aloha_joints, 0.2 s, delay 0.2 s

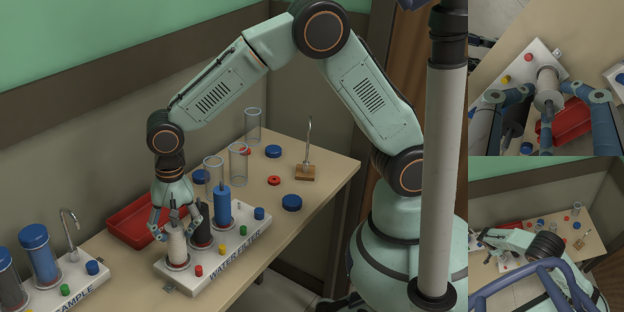R joints -25 22 99 -4 51 30, 435 211 950, 0 1 -100, 100 -3 0, 45, tips 0 -28 146, 29 17 146, -26 15 146. Torso joints 243. Base. Camera 66 868 1619, 27 -80 -54, -95 -31 -2
[-0.440, 0.378, 1.732, -0.076, 0.882, 0.516, 0.32, 0.000, -0.028, 0.146, 0.029, 0.017, 0.146, -0.026, 0.015, 0.146, 0.243, 0.000, 0.000, 0.000]

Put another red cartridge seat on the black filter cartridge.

[-0.432, 0.293, 1.706, -0.068, 0.988, 0.489, 0.43, 0.000, -0.039, 0.146, 0.034, 0.019, 0.146, -0.034, 0.019, 0.146, 0.243, 0.000, 0.000, 0.000]
